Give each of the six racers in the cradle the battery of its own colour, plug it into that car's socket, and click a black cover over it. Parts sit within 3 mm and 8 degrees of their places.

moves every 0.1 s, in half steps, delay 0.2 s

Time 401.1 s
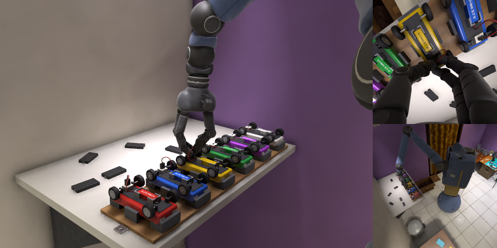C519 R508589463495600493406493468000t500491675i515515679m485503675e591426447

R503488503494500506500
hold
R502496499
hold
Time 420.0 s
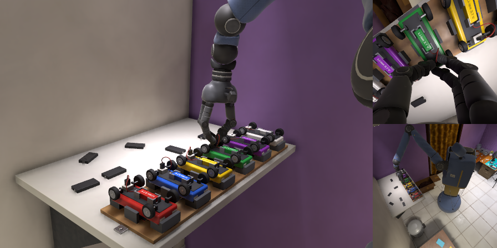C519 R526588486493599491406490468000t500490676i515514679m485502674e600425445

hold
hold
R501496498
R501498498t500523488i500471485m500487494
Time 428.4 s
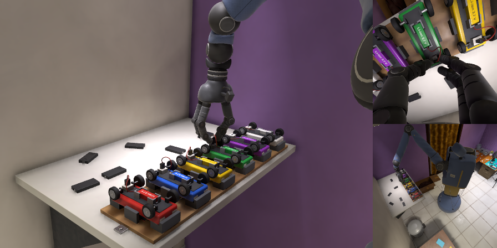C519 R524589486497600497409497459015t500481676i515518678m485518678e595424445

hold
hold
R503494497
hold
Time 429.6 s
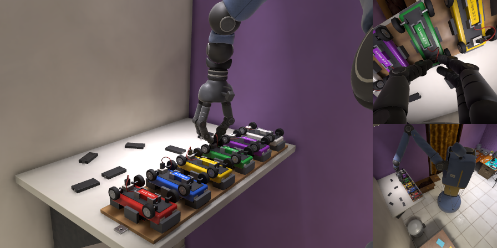C519 R524588486497600497409496459007t500484676i515513679m485514678e595424445

Rt500499500m500495500
Rm500495500
Rt500508497i500494498m500496498
Rt500515494i500488496m500492496
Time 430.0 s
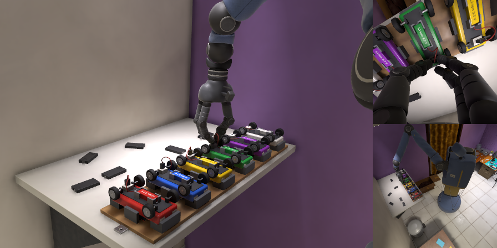C519 R524588486497600497409496459005t500483677i515513678m485508678e595424445

Rt500520491i500484494m500489494
Rt500516492i500483493
Rt500514494i500481492
R502498499
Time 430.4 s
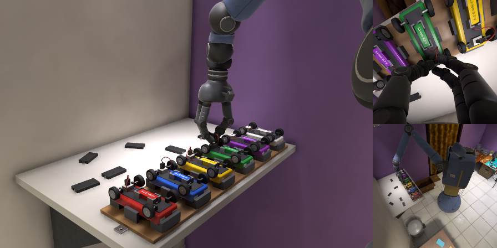C519 R524588486497600497409496459000t500489675i515514678m485502674e595424445

hold
R502498499
hold
hold
R502498501495504503500t500517492i500477490m500492496
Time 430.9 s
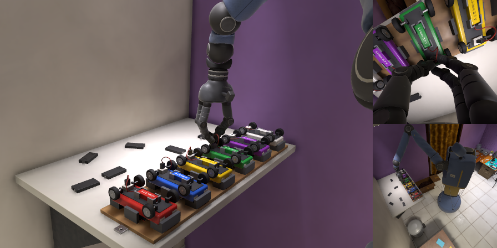C519 R524589486497600497409496459000t500489675i515513678m485501674e595424445

R504500501489510507500t500526485i500470485m500485492
R507502504486512510500t500528484i500469484m500484491
R507502504487512509500i500468484
R504500501492508506500
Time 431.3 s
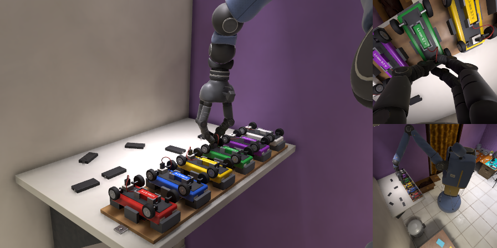C519 R525589487492599490407489465000t500490675i515513678m485499674e600426446

Ri500468483
R501498498
hold
hold
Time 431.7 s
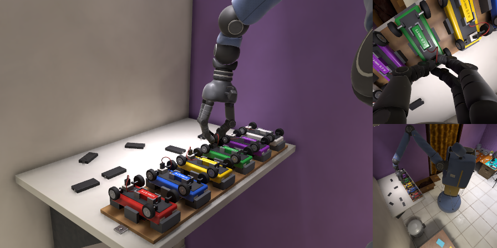C519 R525589487490599488406486468000t500490675i515513678m485499674e602428446

R500500500
R499502502
R500502500
R499504498
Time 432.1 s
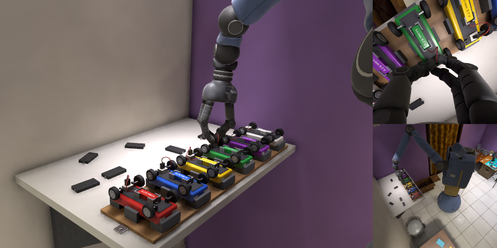C519 R525590487490599488406486468000t500490675i515513678m485499674e602428447

hold
hold
R501506498t500526485i500467482
R499510498
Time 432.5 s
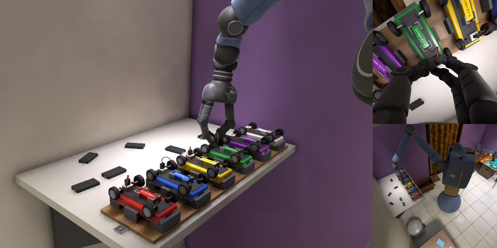C519 R525590487490599488406486468000t500490675i515513678m485499674e602429447

R499512498502502499500
R499516498503502497500
R499520498503500497500
R499522498503500497500t500528483i500471486
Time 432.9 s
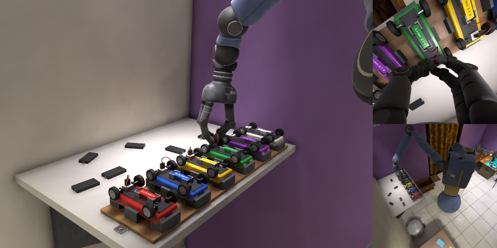C519 R525590487491599489406487469000t500491674i515513678m485499674e601429447

hold
R499518498502500499500
R499514498
R497508497e489506507
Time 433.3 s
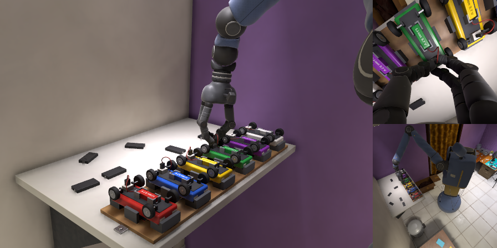C519 R525591487492599490406489469000t500492673i515514678m485499674e600429448

R497502497e490502505
R497498497
hold
hold
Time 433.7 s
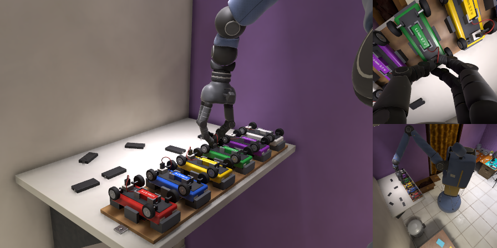C519 R524590487492599490406490469000t500492673i515514678m485499674e599428447

Rt500521489i500476490m500489494
R500500500t500507497i500492497m500496498
R500498500t500499500i500501500m500501500
R501498498500498500500t500498500i500502500m500502500
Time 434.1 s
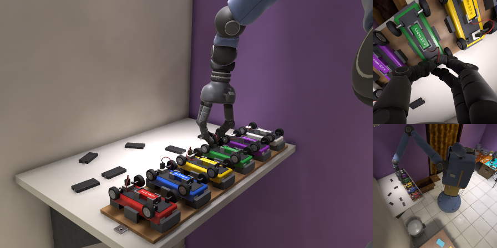C519 R524590487492599490406490469000t500491674i515515679m485500674e599428447

R499494498500494500500t500497500i500503500m500503500
R497490497501488502500t500497499i500503499m500504500
R497488497501486504500t500499499i500503499
R499490498499486504500t500499500i500502500m500505501
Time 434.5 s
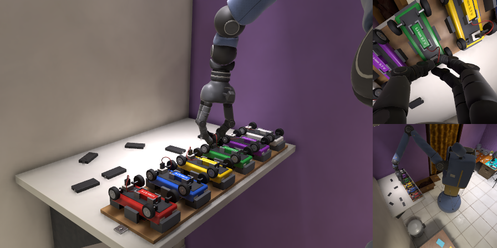C519 R524590487492599490407489464000t500487674i515518679m485503674e599427447

R501492498t500497501i500501500m500509502
Rt500496502i500499500m500510503
Rt500496502m500509503
R501498498t500496502m500506502
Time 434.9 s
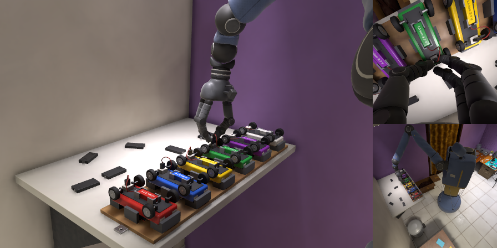C519 R524588487491599489410488459008t500485674i515520678m485511676e599426446

R501498498502498501500m500504501
R499496496505498497500
R500494494508500494500i500499500
hold
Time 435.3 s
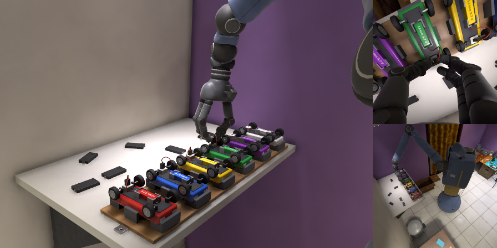C519 R524588487492599490410489458014t500481676i515519678m485517678e598426446

R499496496502500499500
hold
hold
Rt500504501i500495500m500497501
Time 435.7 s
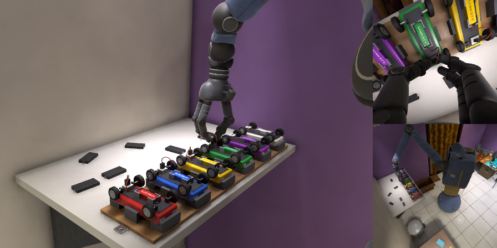C519 R523588487494600493410492458014t500481676i515518678m485517678e597425445

Rm500496501
R501498496t500505500i500494500m500496500
Rt500506500i500494500m500494500
Rt500502500i500499500m500494500
R502498499
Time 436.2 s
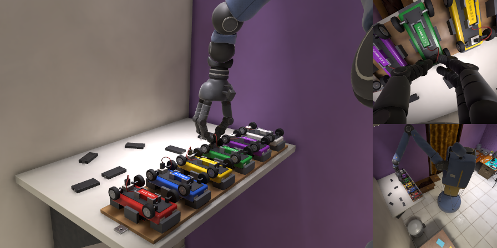C519 R523588487494600493410492458006t500485677i515514679m485514678e597425445

Rt500505498i500495498m500498499
Rt500512495i500488496m500494497
Rt500519491i500483493m500489494
Rt500519490i500481492m500488494
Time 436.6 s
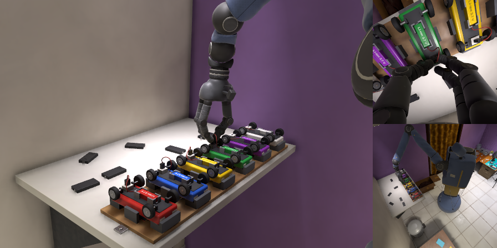C519 R524588487494600493410492458001t500487677i515514679m485509678e597425445

Rt500517491i500480491
Rt500516492i500479491
R502498501t500515493
R504500501t500517492i500481492
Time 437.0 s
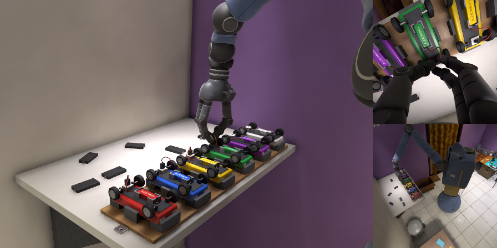C519 R524588486494600493410492458000t500491675i515514679m485502675e597425445

Rt500515493i500482493m500495498
hold
Rt500516492i500480492m500494497
hold
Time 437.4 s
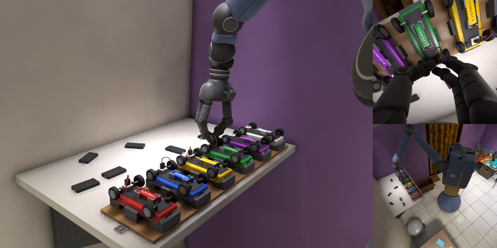C519 R524588487494600493410491458000t500492675i515515680m485503675e597425445

hold
R504500501498506501500t500518491i500478491m500492496
R507502504495512503500t500519490i500477490m500491496
R509504505493514504500
R509504505493512504500
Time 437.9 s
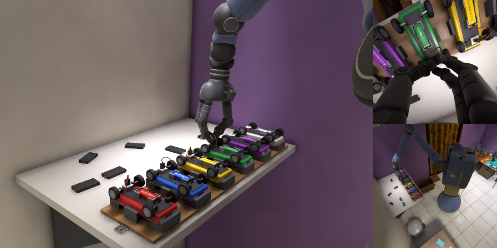C519 R524588487493599491408490462000t500493675i515514679m485503675e599426446

R507502504495508503500t500514493i500481492m500493497
Rt500510495i500484494m500495498
Rt500506497i500487495m500498499
Rt500503499i500490496m500501500
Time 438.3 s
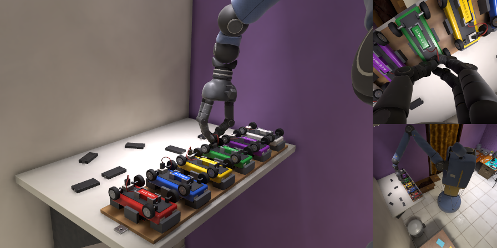C519 R524589487490599486406486468000t500494674i515514679m485504675e602428447

R506504502t500500501i500492497m500502501
R506506502
R506508502
R504510501
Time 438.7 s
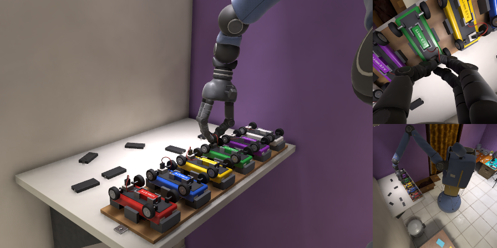C519 R525589487490599487406486468000t500494675i515516680m485506676e602428447

R504510501
hold
hold
R501502498510498495500t500499500i500490497m500501501
R495498494516494490500t500494501i500494498m500505501
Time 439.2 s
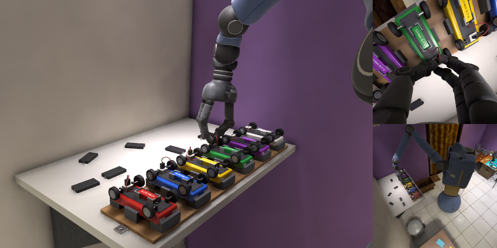C519 R525589487490599486406486468000t500495675i515517680m485506676e602428447

R492498491522492484500t500488501i500499498m500510501
R491500489525490480500t500487501i500502498m500511501
R491502489525490480500t500489501i500503499m500508501
R493504489524492482500
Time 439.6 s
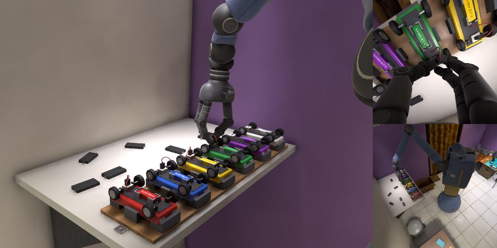C519 R524589486498600497407497463004t500487676i515516678m485512677e593424445

R496502493516494490500t500499500i500502500
hold
R504502499501500498500t500501500i500504502
Ri500505502
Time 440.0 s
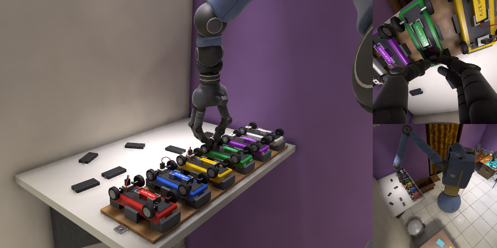C519 R522589485508599511410512458014t500480676i515516676m485518678e585422445

hold
hold
R504498501498500501500t500504499i500500501m500496499
R506496506494500505500t500511496i500495499m500491497
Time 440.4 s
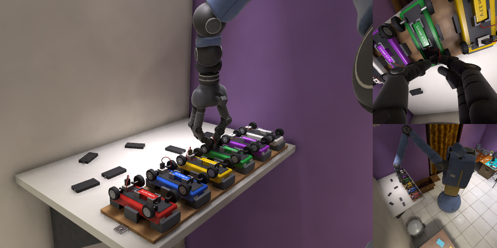C519 R522589486508599510410512458014t500480676i515516676m485518678e584422445

R508496509491498510500t500517493i500490497m500487495
R510494507488498511500t500512495i500491497m500491497
R510494507486500512500t500504499i500493498m500498500
R508496509486500512500t500496502i500496499m500504502
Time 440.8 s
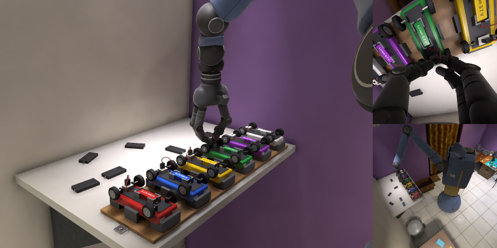C519 R523589487503600504410504457000t500491673i515516677m485507674e590423445

Rm500505502
R506500502t500496502i500497500m500504502
R502500499t500497502i500498501m500503502
Rt500498501i500499500m500502501
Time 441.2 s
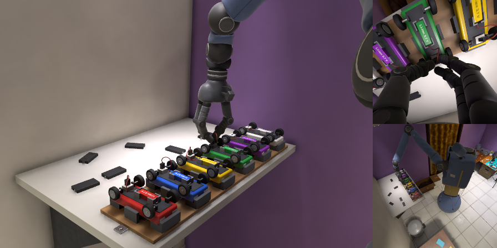C519 R524589488498600497410497457003t500488674i515515677m485510676e595424445

hold
hold
hold
hold
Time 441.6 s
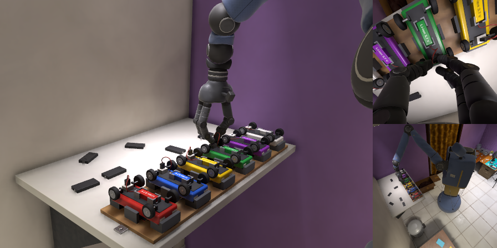C519 R524589488498600498410497457006t500485676i515515677m485513677e595424445

Ri500500501
Rt500500501
Rt500498501i500501501m500503501
Ri500501500
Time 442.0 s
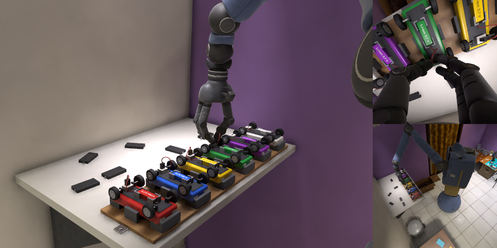C519 R524589488498600498410497457007t500485676i515515678m485513677e595424445

R501496498t500503499i500497499m500498500
Rt500507497i500495498m500494498e491504503
R501494498t500505500i500495500m500495500
Rt500498501i500501501m500496501
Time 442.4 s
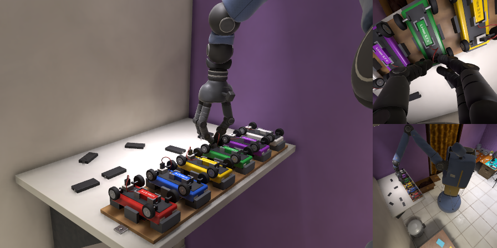C519 R524589488498600498410497457007t500485676i515515678m485514678e594424445

Ri500501500
Rt500501500i500498499m500501500
Rt500509496i500492497m500496497
Rt500516493i500487495m500491495
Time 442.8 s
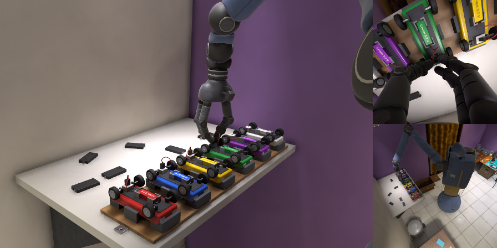C519 R524589488498600498410497457005t500484677i515515678m485509678e594424445

Rt500519491i500484493m500487494
Rt500516493i500483493
Rm500494497
R501498496498502501500t500520489i500477490m500490495
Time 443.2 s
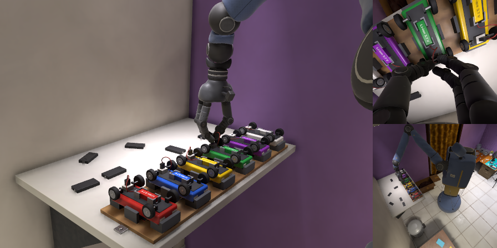C519 R524589488498600498410497457000t500490675i515514678m485502674e594424445

R503498497493506504500t500527484i500471486m500485492
R505500497489510507500t500528483i500470485m500484491
R505500497489510507500t500527484
R503500497492510506500
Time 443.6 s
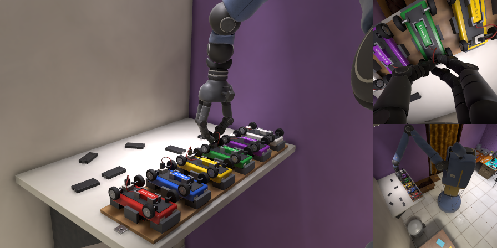C519 R524589488496600494409494460000t500491674i515514678m485500674e597425445

R502502499494508505500
R502502499497504503500
R501500498498502501500
hold
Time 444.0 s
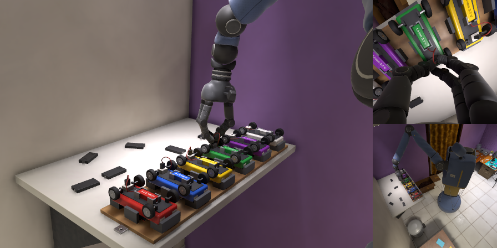C519 R525590487491599489407488466000t500491674i515514678m485500673e601428446

hold
R501504498499502502500t500526485i500469484
R501508498
R502512499500502500500
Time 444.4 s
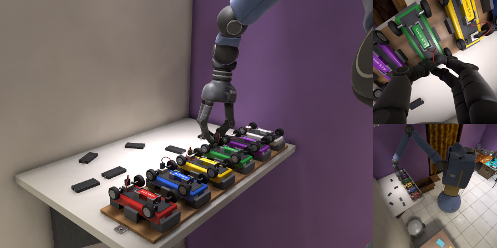C519 R525590487490599488406487468000t500491674i515514678m485500673e601428447

R501516498503502497500
R501520498
R501522496505500497500t500528484i500471487
R501522496
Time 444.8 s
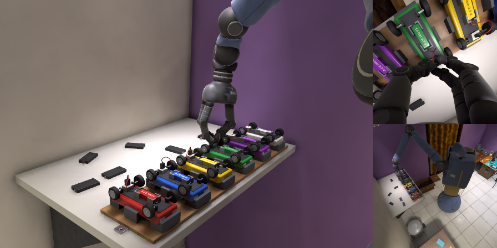C519 R525591488491599489406488469000t500492674i515514678m485500673e601429447

hold
R499514498501500498500
R499508496
R497502495
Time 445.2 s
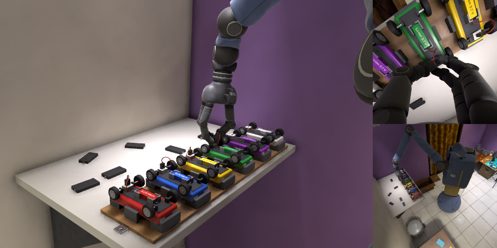C519 R525591488491599490406488469000t500493673i515515678m485500673e600429447

R497498495
hold
hold
R501496498500500500500
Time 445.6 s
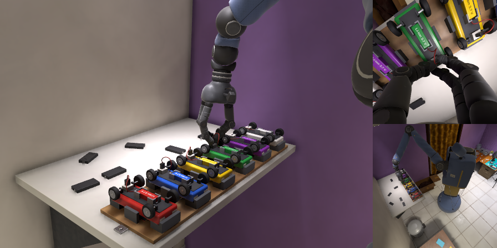C519 R525590488492599490406489469000t500493674i515515679m485500673e600428447

hold
hold
hold
R501496498
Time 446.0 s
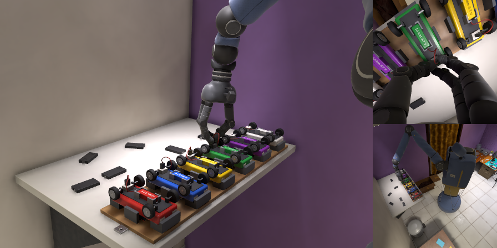C519 R525590487492599490406489469000t500493674i515515679m485500674e600428447

Ri500469485
R501498498
Rt500526484m500486492
Rt500524484i500470485m500487492
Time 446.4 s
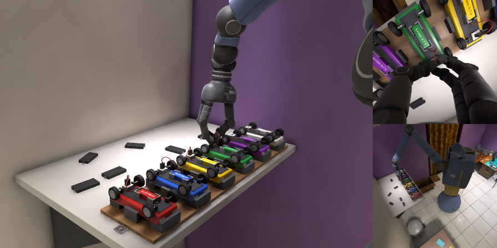C519 R525590487492599490406489469000t500493674i515515679m485500674e601428447

R501500498t500511493i500485494m500495496
R501502498t500498500i500500501m500502500
Rt500496500i500502500m500504501
R500500500t500495500i500503500m500505501
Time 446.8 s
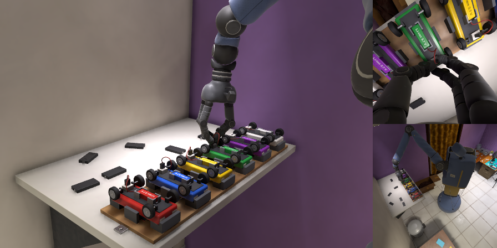C519 R525590487492599490406489469000t500491673i515516679m485501673e601428447

R497494497499494502500t500495500i500503499m500506501
R495486496499486504500t500494501i500503499m500510502
R495482496501486502500t500494502i500500499m500511503
R497480497t500495502m500510503
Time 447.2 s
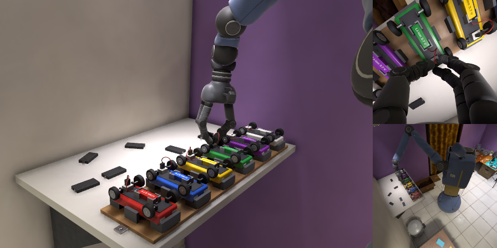C519 R524589487491599489407488464005t500485674i515519679m485508674e601427446

R501482498500502500500t500497502
R502484499498506499500
R502490499498506499500i500499500
Rm500501501
